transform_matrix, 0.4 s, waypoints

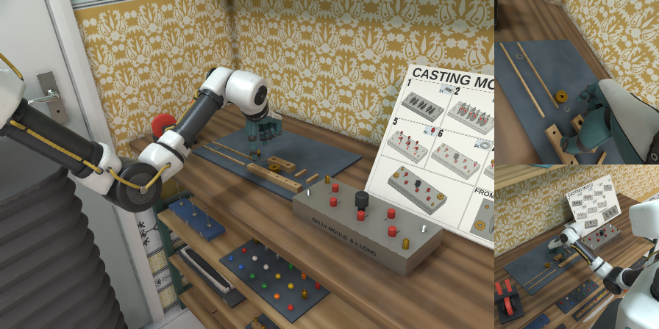R 586 -239 59, -2 4 -100, 93 37 0, 48, tips 15 4 123, 15 91 126, 6 43 74, -10 40 66, -21 39 59. Base. Camera -99 -854 522, 63 61 -48, 65 -75 -10
matrix: -0.373 0.928 -0.016 0.586 0.927 0.373 0.035 -0.239 0.039 -0.002 -0.999 0.059; gripper: 0.048; thumb: 0.015 0.004 0.123; index: 0.015 0.091 0.126; middle: 0.006 0.043 0.074; ring: -0.010 0.040 0.066; little: -0.021 0.039 0.059
base: 0.000 0.000 0.000

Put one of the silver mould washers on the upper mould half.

matrix: -0.479 0.877 -0.032 0.614 0.875 0.480 0.070 -0.227 0.077 0.005 -0.997 0.041; gripper: 0.025; thumb: 0.017 0.022 0.107; index: 0.016 0.076 0.108; ring: -0.010 0.040 0.065; little: -0.021 0.038 0.059
base: 0.001 0.000 0.000
